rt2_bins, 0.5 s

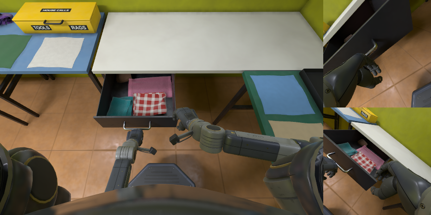R 343 -71 833, 10 17 -98, 96 26 14, 26, tips 15 26 124, 21 67 125, 4 67 125, -12 68 121, -27 70 109. L 311 116 645, -1 0 -100, -100 5 1, 8, tips 15 -35 124, 21 -58 125, 4 -58 125, -13 -59 121, -28 -61 110. Base. Head 0 62. Camera 96 -1 1445, 47 0 -88, 0 -100 0

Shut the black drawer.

0 128 128 128 128 128 128 184 128 128 128 128 128 128 128 128 128 128 128 128 128 128 128 132 128 128 128 128 128 233 128 128 128 128 128 128 128 128 128 128 128 128 128 128 128 128 128 128 128 128
